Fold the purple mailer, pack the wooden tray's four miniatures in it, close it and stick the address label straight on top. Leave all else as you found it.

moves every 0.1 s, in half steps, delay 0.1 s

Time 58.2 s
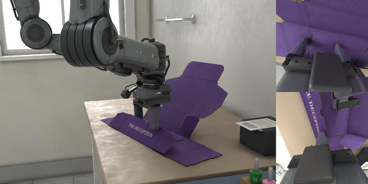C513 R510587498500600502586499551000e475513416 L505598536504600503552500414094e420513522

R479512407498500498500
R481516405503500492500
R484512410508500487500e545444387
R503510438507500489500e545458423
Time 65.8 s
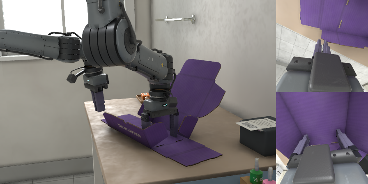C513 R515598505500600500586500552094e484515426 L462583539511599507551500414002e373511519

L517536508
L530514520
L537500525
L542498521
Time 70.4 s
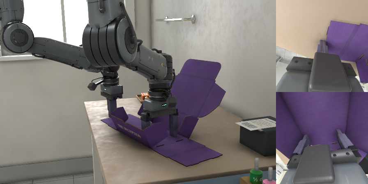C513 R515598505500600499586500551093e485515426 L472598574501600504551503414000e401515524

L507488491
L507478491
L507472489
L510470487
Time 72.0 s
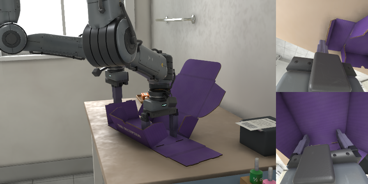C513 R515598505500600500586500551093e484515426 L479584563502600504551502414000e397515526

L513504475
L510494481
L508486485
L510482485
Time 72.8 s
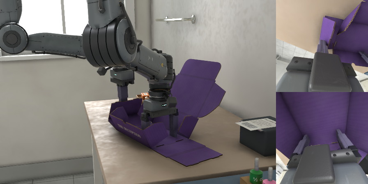C513 R515598505500600500586500551093e484515426 L484581554502600503551502414000e398515529

L515488478
L515492476
L512494481
hold
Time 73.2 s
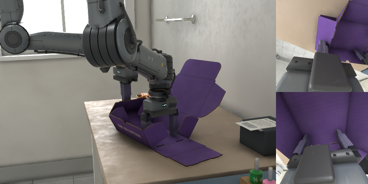C513 R515598505500600500586500551093e484515426 L488578549502600504551502414000e400515530

Le488500499
hold
hold
hold
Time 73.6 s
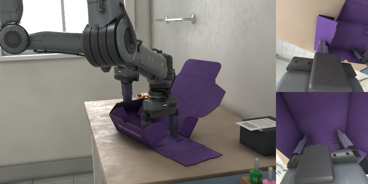C513 R515598505500600500586500551093e484515426 L488577548502600504551502414000e399515531

hold
hold
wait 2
L500500500e501500506
Le507500509
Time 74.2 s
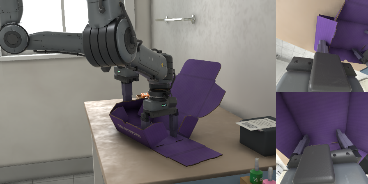C513 R515598505500600500586500551093e484515426 L488577548502600503552502414000e399515531

Le513500512
Le519498512
L500500500498500498540e491500495
L505502493499500492540e515498526
L508502485498500486540e508498535
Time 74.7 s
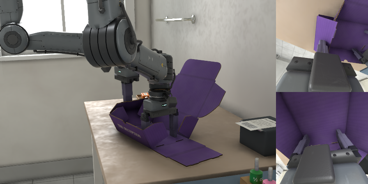C513 R515598505500600500586500551093e484515426 L488577547502600503551502414000e398516531

L504502484491502477540
R498526500 L497506488481502472540
L492510497476504477540
L494514501474504481500
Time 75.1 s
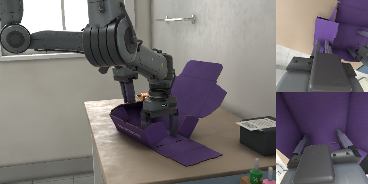C513 R515598505500600500586500551093e484515426 L490577546517599498550490414025e396515534

L498514498472506483500
L503512490472506485500e534500470
L503508490483504490500
L498504496494502497500
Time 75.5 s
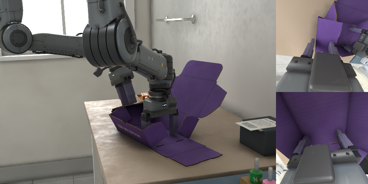C513 R515598505500600500586500551093e484515426 L490579545530593477545466417050e400515525

L498504500
hold
R498518500
R500478496
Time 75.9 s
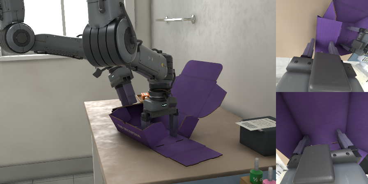C513 R515598505500600500586500551093e484515426 L490579545531592474543462418050e401515525

R505432493
R518404484
R530410469500498500500
R542442451
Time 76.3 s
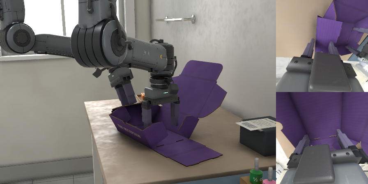C513 R516585503500600500586500551094e477515425 L490579545531592474543463418050e401515525

R549478441
R535504458
R512518485498500500480
R498520498
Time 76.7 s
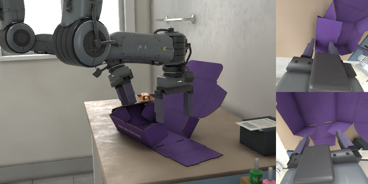C513 R525578493500600500585500552094e470514426 L490579545531592474543463418050e401515525

R492520501500500502461
R488524501
R488524501500498502460
R488526501500498502471
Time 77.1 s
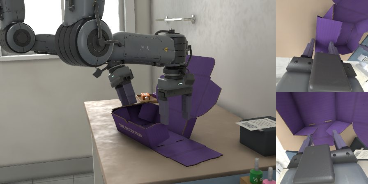C513 R525580493501600500586499551063e471514424 L490579545531592474543463418050e401515525

R490524499500500502466
R490520499
R492516499
R492514497
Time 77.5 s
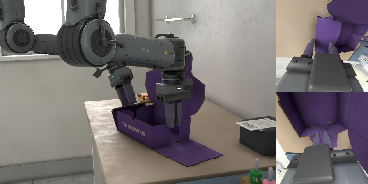C513 R524583493500600500586500551014e473514422 L490579545530592475543463418050e401515525

R492516497
hold
hold
R491514495 L496510496502500500500
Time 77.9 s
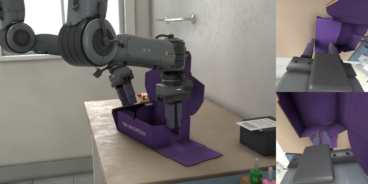C513 R524584493500600500586500551013e473514422 L491579545531592475543463418050e401515525

R489514495 L495516491504498502500
R487514494 L500512484
L507506475
L511502471502500500500
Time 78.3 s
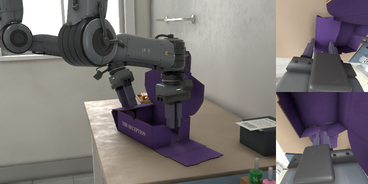C513 R524583493501600500586499551013e473514421 L491581544530592476544465418050e399515525

L512502469504500502500
L513504471509500507500
L515506474517498510500
L510516481528496517500
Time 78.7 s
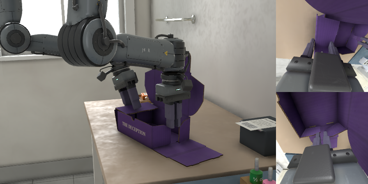C513 R524583493501600500586499551013e473514421 L494581538527594480545469416051e398515526

L503530490536494522500
L496536500530494518500
L494538501519496512500
L491536505
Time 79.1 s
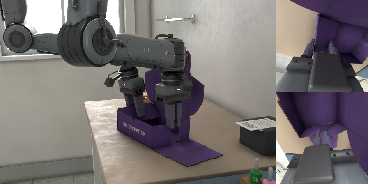C513 R524583493501600500586499551013e473514421 L496587535515599503551495414050e400515541

L489532511502500500500
L484530514
L486526513500500500460
L491516509500500502460
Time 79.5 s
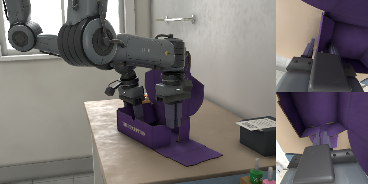C513 R524583493501600500586499551013e473514421 L495594538513599507552499415050e402514544

L493508505500500502460
L494502503
L491496507502500500465
L496494500
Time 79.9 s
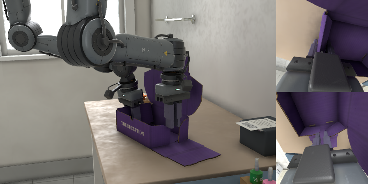C513 R524583492500600500586499551014e473514421 L494596539512599507552500415023e402514545

L500494496
hold
hold
hold
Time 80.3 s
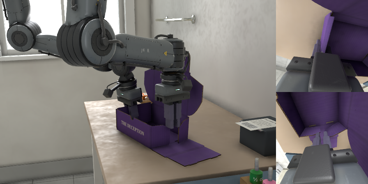C513 R523584493500600500586500551014e472514422 L493595540512599508552500415014e401514545

hold
hold
hold
hold
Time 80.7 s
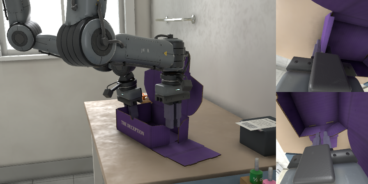C513 R523584493500600500586500551013e472514422 L493595540512599508552501415013e401514545

hold
hold
hold
hold
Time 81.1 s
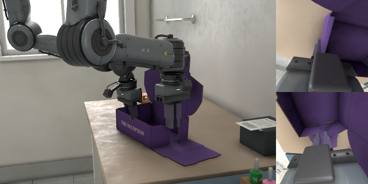C513 R523584493500600500586500551013e473514422 L493595540511599509552501415013e401514545

hold
L503506492
L503514492
L503520490
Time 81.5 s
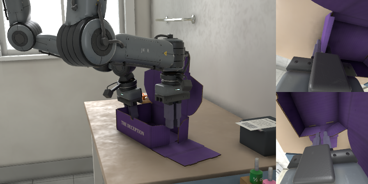C513 R523584493500600500586500551013e473514422 L493596540512599508552501415013e401514545

L503524490
L503532490
L503536490
L501526490
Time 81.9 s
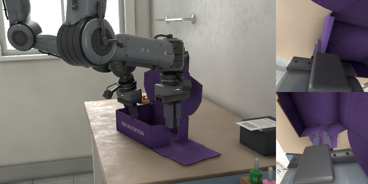C513 R523584493500600500586500551013e473514421 L493596540512599508552500415013e402513545

L501512490498500502540
L499508490498500502540
L499504490498500500540
L499498492498500500540
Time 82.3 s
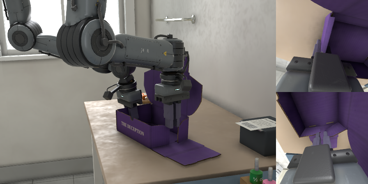C513 R523584493500600500586500551013e472514422 L493597540513599508552500414013e401514546

L499492494498500500540
L496492502500500502535
hold
hold
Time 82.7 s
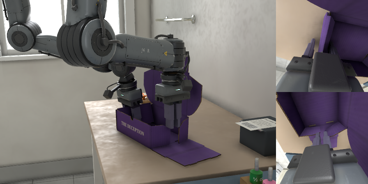C513 R524584492500600500586500551014e472514422 L493596540512599507552500414053e401514545

hold
hold
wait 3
L494502499
hold
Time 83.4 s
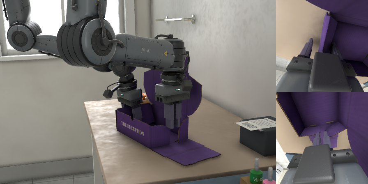C513 R524584492500600500586500551013e472514422 L493596540512599507552500414060e401514545

hold
hold
L489488511516510498500
L484474520535522496500
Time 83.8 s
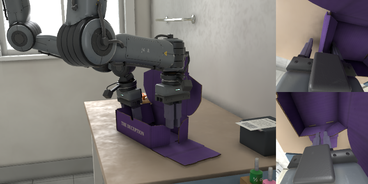C513 R524584492500600500586500551014e472514422 L493595540513599509551501414061e401514545

L488468521544534499500e519470595
L499466512548544504500e549466584
L508464503547556508500e572460575
L510466497548568516500
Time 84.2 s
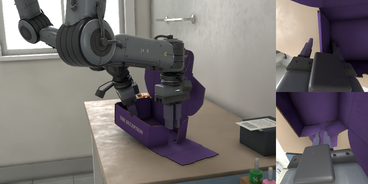C513 R523584492500600500586500552015e472514422 L492588543520591537524532408060e405508564

L511474495548572524500
L511482489547572528500
L512490487544572533500
L504502480540576539497
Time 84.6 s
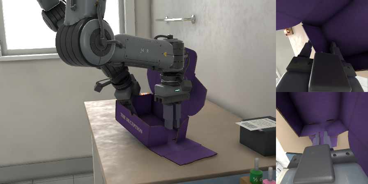C513 R523584491499600499586501552014e472514422 L497581543530578554473562426061e424498573

L489518475531564532496
L471538474523546525500
L477544493
L478546495
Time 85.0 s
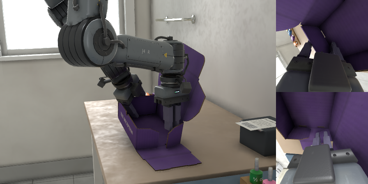C513 R523585492500600500586500551015e473514421 L499582541537578551452563438063e430495575

L476544495530522522506
L474540497
L472540497
L470540497
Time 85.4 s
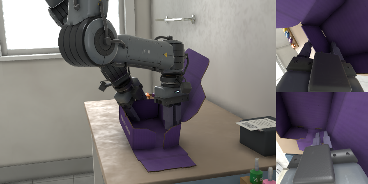C513 R523585492500600500586500552014e473514420 L500585541538579548452561437063e430495575

L468538494
L469534492535520524500
L474508483
L481474470
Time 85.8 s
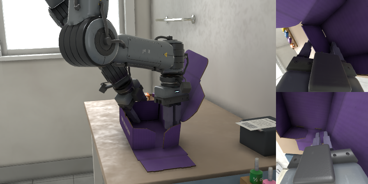C513 R523585493500600500586500552014e473514420 L500586541538579549453562437064e430495574

L487472470
hold
hold
hold
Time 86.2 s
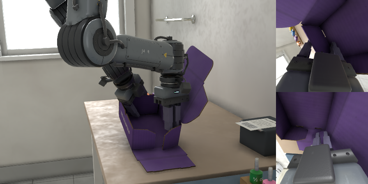C513 R523585492500600499586500551014e473514420 L500579538535575556450565443064e432496571

R497500510 L487532494497514508500
R496500516 L487554505482510500500
R496500520 L491556511478504497500
R498502518 L491548511476496495490
